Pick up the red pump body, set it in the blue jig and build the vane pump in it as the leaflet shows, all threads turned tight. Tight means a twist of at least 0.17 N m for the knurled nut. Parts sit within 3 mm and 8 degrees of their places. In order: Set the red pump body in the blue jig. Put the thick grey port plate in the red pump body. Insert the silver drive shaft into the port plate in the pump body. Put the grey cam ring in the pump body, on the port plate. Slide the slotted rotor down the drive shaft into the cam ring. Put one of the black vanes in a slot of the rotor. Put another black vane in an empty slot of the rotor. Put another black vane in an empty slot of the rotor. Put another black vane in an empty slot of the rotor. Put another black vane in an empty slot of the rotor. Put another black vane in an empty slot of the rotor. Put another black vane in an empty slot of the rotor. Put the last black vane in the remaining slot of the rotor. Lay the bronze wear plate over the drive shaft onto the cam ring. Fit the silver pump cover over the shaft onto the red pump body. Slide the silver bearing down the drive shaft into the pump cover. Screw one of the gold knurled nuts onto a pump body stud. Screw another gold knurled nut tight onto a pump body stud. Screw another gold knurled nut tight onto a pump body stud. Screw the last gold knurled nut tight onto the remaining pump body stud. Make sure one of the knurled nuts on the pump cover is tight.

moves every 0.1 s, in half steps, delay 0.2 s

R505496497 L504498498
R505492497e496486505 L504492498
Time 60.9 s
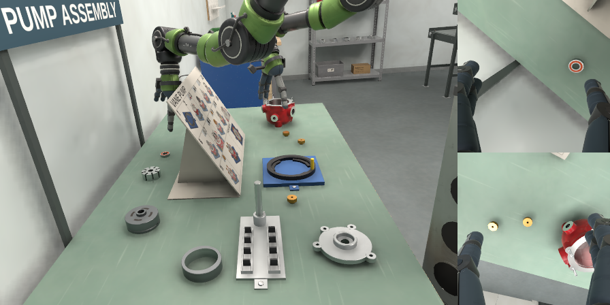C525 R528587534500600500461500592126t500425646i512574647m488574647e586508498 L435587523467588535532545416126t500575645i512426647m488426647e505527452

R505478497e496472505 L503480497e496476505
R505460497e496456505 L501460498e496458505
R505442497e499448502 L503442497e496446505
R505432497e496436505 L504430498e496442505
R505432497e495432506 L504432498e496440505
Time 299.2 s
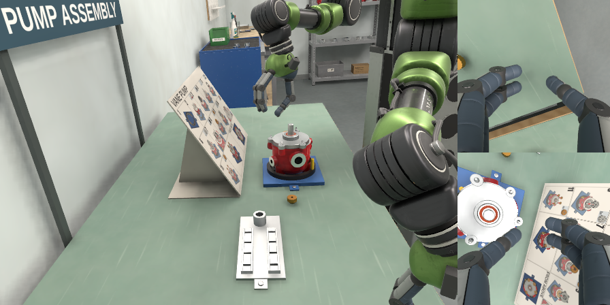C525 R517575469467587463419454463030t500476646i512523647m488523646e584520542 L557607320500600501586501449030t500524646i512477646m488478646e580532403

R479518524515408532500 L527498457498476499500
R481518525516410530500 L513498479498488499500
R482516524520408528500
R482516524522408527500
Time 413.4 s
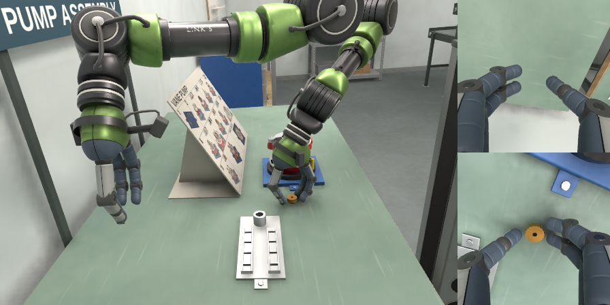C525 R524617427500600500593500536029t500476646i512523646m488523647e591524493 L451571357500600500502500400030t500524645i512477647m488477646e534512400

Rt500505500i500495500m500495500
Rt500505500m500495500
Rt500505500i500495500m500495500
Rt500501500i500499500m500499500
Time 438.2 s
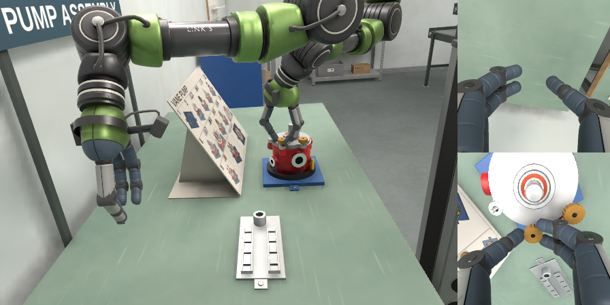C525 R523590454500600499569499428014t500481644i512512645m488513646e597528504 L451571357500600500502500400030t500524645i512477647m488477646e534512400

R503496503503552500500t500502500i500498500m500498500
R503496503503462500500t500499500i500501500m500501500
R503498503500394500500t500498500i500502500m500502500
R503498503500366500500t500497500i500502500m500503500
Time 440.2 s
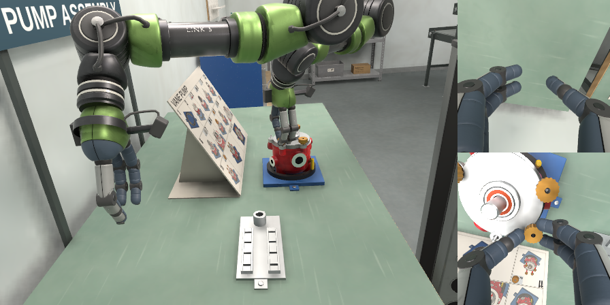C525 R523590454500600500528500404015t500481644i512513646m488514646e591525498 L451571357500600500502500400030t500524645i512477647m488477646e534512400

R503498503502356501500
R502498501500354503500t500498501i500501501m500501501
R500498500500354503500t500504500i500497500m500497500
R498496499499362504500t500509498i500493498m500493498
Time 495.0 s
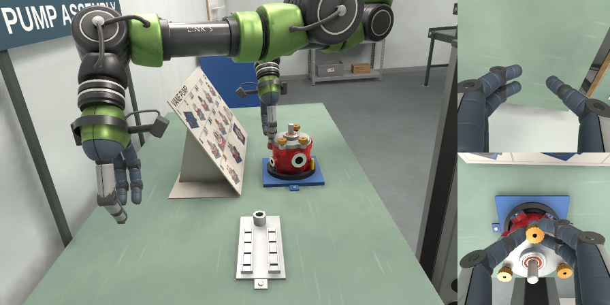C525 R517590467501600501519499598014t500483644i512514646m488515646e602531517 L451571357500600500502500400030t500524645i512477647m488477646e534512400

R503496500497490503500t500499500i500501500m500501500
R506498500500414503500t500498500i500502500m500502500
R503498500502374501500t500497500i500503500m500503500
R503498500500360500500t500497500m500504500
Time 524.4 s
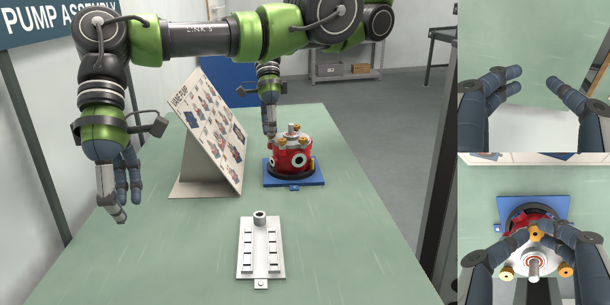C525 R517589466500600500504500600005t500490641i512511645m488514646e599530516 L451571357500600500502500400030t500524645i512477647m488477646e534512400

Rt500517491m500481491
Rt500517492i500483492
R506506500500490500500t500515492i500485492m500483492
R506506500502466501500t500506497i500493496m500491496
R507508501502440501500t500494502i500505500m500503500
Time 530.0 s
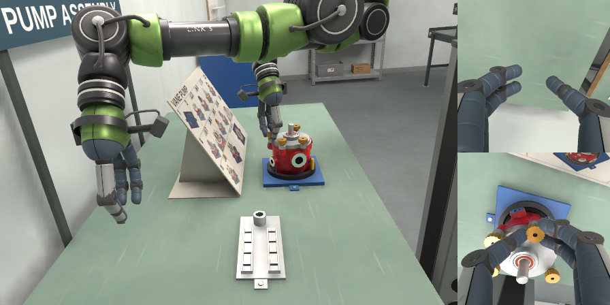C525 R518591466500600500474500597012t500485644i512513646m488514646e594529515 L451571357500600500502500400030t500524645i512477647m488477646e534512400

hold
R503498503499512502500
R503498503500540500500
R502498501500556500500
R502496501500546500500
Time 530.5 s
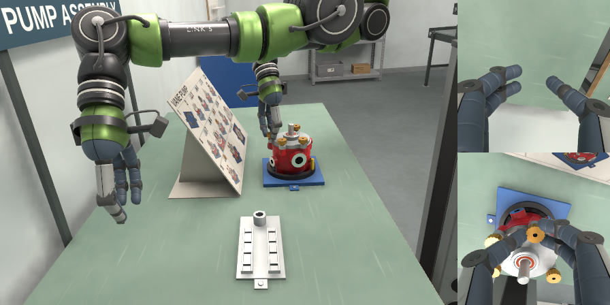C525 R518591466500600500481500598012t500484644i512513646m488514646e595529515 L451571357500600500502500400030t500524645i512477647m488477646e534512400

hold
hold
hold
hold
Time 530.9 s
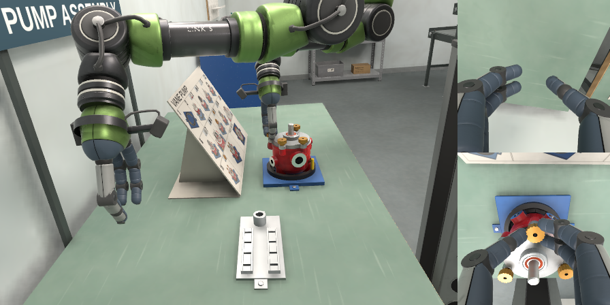C525 R517591466500600500500500600012t500484644i512513646m488514646e598530516 L451571357500600500502500400030t500524645i512477647m488477646e534512400

hold
R503498503500532500500
R503498503499556502500
R503498503499554502500
hold
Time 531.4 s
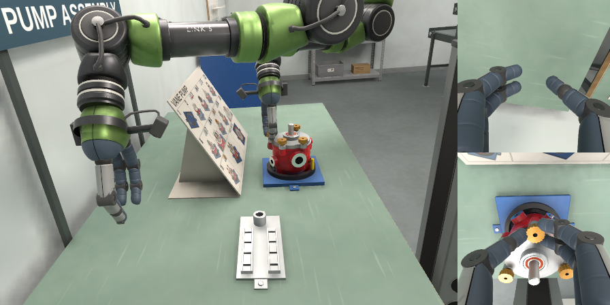C525 R517591466500600500508500600012t500484644i512513646m488514646e600531517 L451571357500600500502500400030t500524645i512477647m488477646e534512400

hold
Ri500484492m500477489
hold
hold
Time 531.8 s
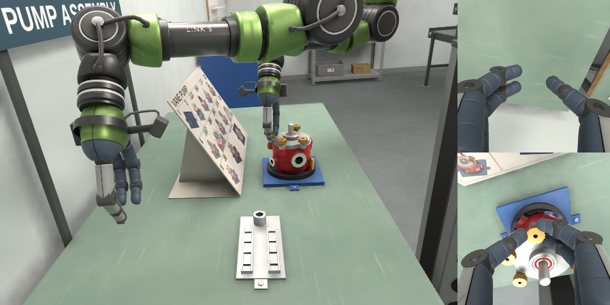C525 R517591467500600500527501596012t500485644i512511645m488516646e602531517 L451571357500600500502500400030t500524645i512477647m488477646e534512400

Rt500513495i500492497m500488496
Rt500499500i500499500m500499500
Rt500499500i500501500m500501500
R507498501t500498500i500502500m500502500
Rt500497500i500503500m500503500
Ri500503500m500503500
Ri500503499
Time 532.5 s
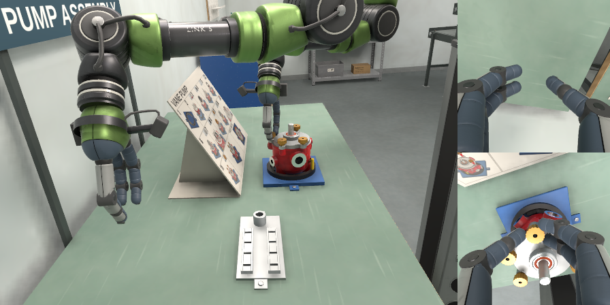C525 R517590467499600500527501596018t500481645i512515646m488519647e602531517 L451571357500600500502500400030t500524645i512477647m488477646e534512400

Rt500500499
hold
hold
Ri500499500
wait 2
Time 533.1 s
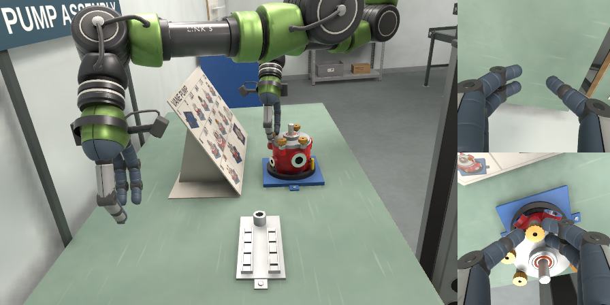C525 R518590466500600500527501596022t500480644i512518645m488521647e602531517 L451571357500600500502500400030t500524645i512477647m488477646e534512400

R502478501502496501500t500500501
R503458500503488505500
R504446495508462512500
R507448492511436520500t500499501i500503501
R506456490515418526500t500498501i500504501m500501500
R506466487516410530500t500498501
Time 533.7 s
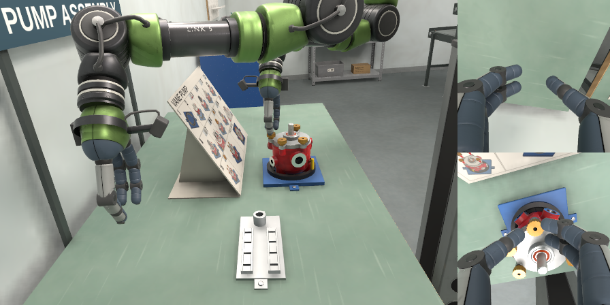C525 R518584466495600502515499599022t500480645i512517645m488521647e602531517 L451571357500600500502500400030t500524645i512477647m488477646e534512400

R504476483516408530500t500498500
R506484481516406530500i500502501
R504490480518406529500
R503494481518406529500i500501500
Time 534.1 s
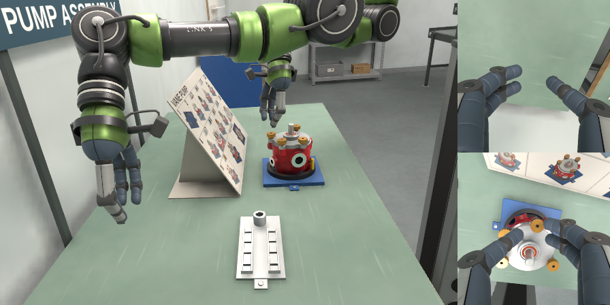C525 R518579464476597504465488593026t500478645i512521646m488522647e602531516 L451571357500600500502500400030t500524645i512477647m488477646e534512400

R503494481517406526500
R502496483517406526500
R500494484519406524500
R500494484519406524500
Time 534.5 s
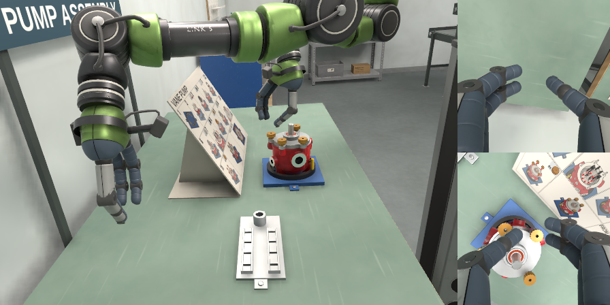C525 R517578460461592496426471560027t500477645i512522646m488522647e602531515 L451571357500600500502500400030t500524645i512477647m488477646e534512400

R501494487520404523500
R501494487521404521500
R501494490521404521500
R501494490521406521500
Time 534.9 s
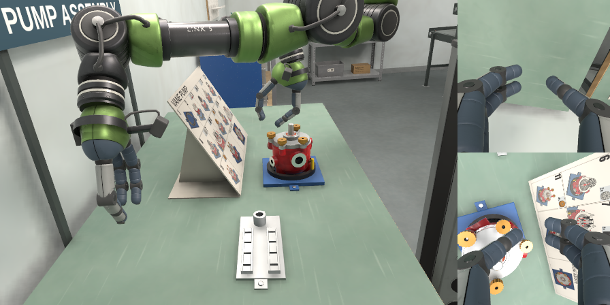C525 R517577457454586479411454503027t500477645i512522646m488522647e600530514 L451571357500600500502500400030t500524645i512477647m488477646e534512400

R504494493523406520500
R505496494523404520500
R508498497523404520500
R510502501521404518500
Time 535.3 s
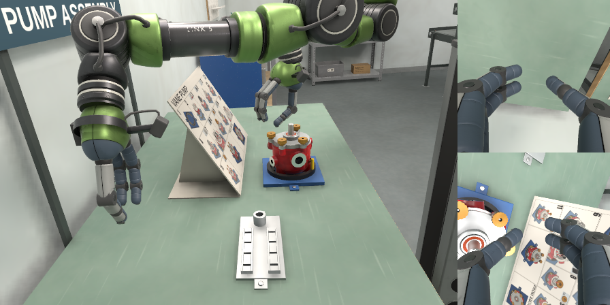C525 R517576455458585467427447458027t500477645i512522646m488522647e600530512 L451571357500600500502500400030t500524645i512477647m488477646e534512400

R514504502520406520500
R516506503521404521500
R519506503521404521500
R520504504523404520500
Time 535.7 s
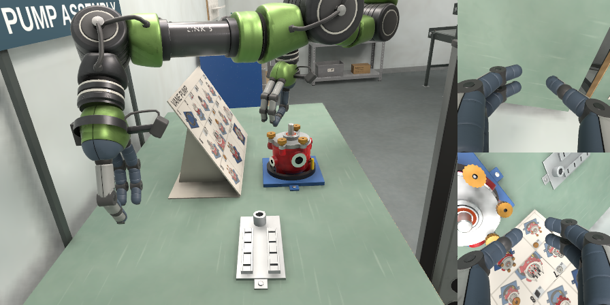C525 R518577455470585457467448421027t500477645i512522646m488522647e601531513 L451571357500600500502500400030t500524645i512477647m488477646e534512400

R523504504523406520500
R523502504524406518500
R524502503524404518500
R526500501524404518500
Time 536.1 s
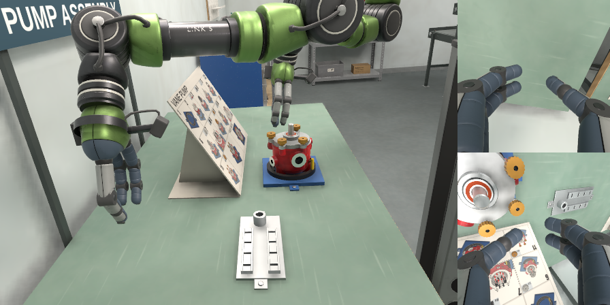C525 R522578455487589455527460412027t500477645i512522646m488522647e604531514 L451571357500600500502500400030t500524645i512477647m488477646e534512400

R527500500524404518500
R527498500525406517500
R530498499525406517500
R532500496525406517500
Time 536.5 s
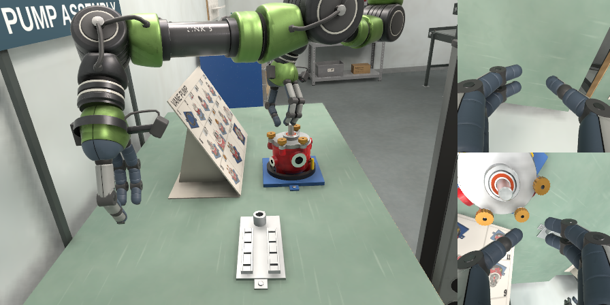C525 R526578455500594465574476437027t500477645i512522646m488522647e607532516 L451571357500600500502500400030t500524645i512477647m488477646e534512400

R534504495527406518500
R534506495527406518500
R534514495527406518500
R532520494527410518500
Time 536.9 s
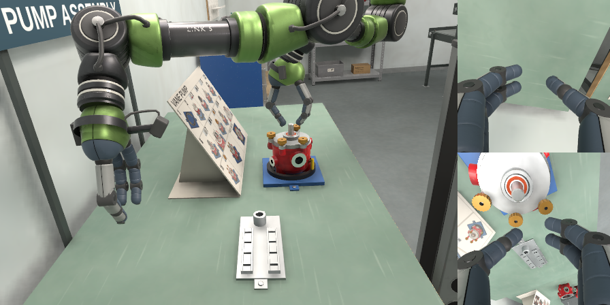C525 R531578454506598480597489476027t500477645i512522646m488522647e610532518 L451571357500600500502500400030t500524645i512477647m488477646e534512400

R528522492522422517500
R522522493518440513500
R514514496509462508500
hold
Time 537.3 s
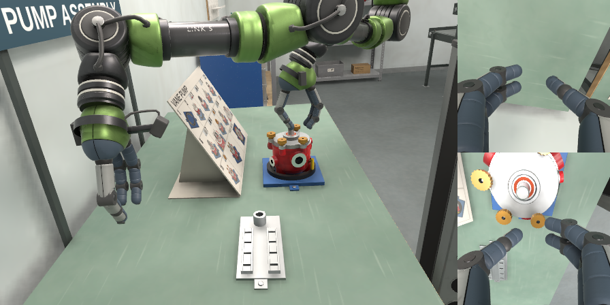C525 R535582454502600497597499525027t500477645i512522646m488522647e613532520 L451571357500600500502500400030t500524645i512477647m488477646e534512400

hold
hold
R504500501500500500500
hold
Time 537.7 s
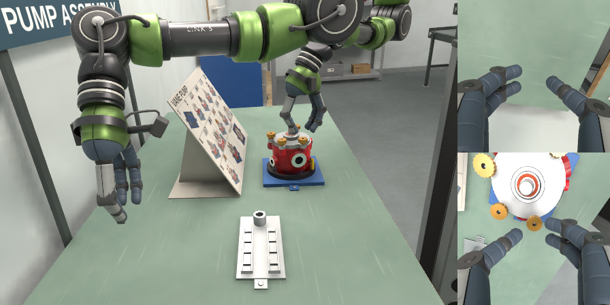C525 R536583453500600500593500536027t500477645i512522646m488522647e614532521 L451571357500600500502500400030t500524645i512477647m488477646e534512400

R504510501
R502526501
R502538501
R502538501
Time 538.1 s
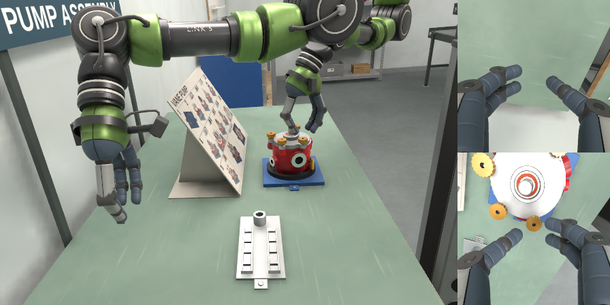C525 R536585453500600500593500536027t500477645i512522646m488522647e614532521 L451571357500600500502500400030t500524645i512477647m488477646e534512400

R503528503
hold
hold
hold
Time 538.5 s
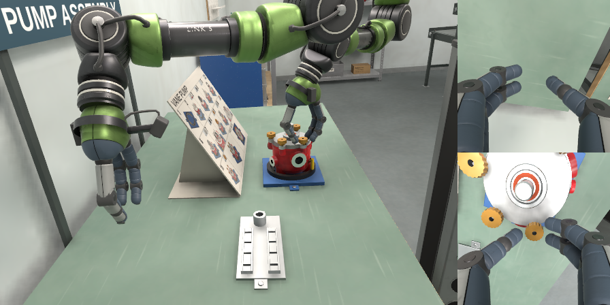C525 R536590453500600500593500536027t500477645i512522646m488522647e614532521 L451571357500600500502500400030t500524645i512477647m488477646e534512400

R503500500t500504500i500495500m500495500
hold
Rt500504500m500495500
Rt500501500i500499500m500499500
Rt500505499i500497499m500496499
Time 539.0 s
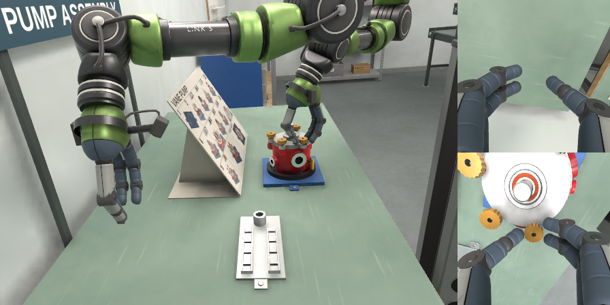C525 R536590453500600500593500536020t500480645i512518646m488518647e614532521 L451571357500600500502500400030t500524645i512477647m488477646e534512400

Rt500509497i500494498m500493498
Rt500512495i500491497m500491496
Rm500493497
Rt500512495i500492497m500492497
Rt500511496
hold
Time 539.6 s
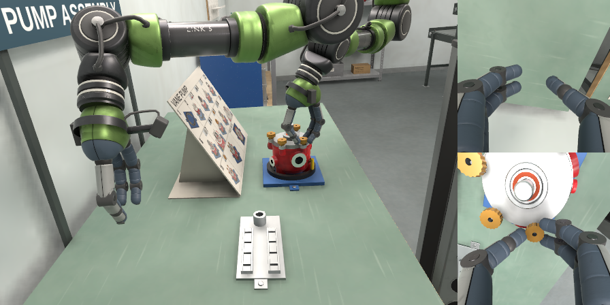C525 R536591453500600500593500536014t500483644i512515646m488514646e614532521 L451571357500600500502500400030t500524645i512477647m488477646e534512400

hold
R503498503500530500500t500518492i500486495m500487495
R503498503500554500500t500527486i500479491m500480491
R503498503500552500500m500480491
R503498503500532503500t500527485
hold
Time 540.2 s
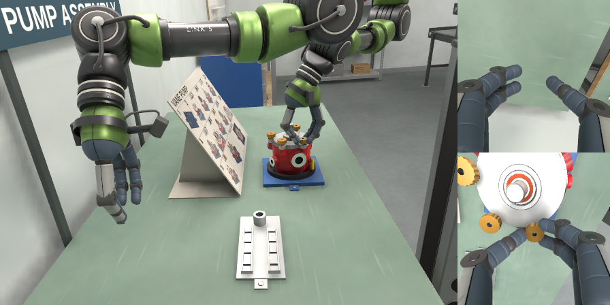C525 R536591453500600500599500517012t500484644i512514645m488512645e613532519 L451571357500600500502500400030t500524645i512477647m488477646e534512400

Ri500479490m500483492
R505498504500502500500
hold
R503498505
hold
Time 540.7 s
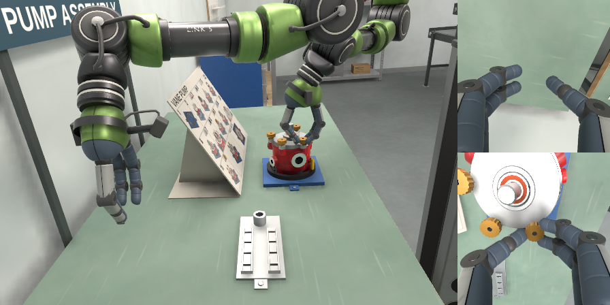C525 R536591453500600500599500512012t500484644i512515646m488511645e613532519 L451571357500600500502500400030t500524645i512477647m488477646e534512400

R503498505500514500500
R505498507500536500500
R503498505500544500500t500526486i500477489m500485493
R503498505502534501500
hold
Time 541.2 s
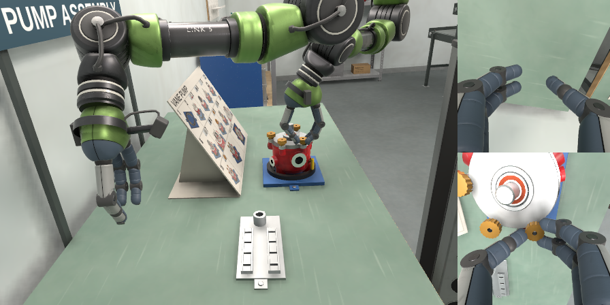C525 R536591453500600499600500501012t500484644i512515646m488511645e611532518 L451571357500600500502500400030t500524645i512477647m488477646e534512400

hold
R505498504500504500500
hold
hold
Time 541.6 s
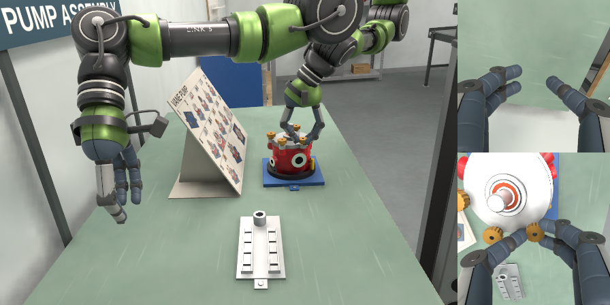C525 R536591453500600500600500491012t500484644i512514645m488512645e611532517 L451571357500600500502500400030t500524645i512477647m488477646e534512400

Rt500520490i500484493m500486494
Rt500507497i500494498m500495498
Rt500499500i500501500m500501500
R503498503t500498500i500502500m500502500
Rt500498500i500504500m500503500
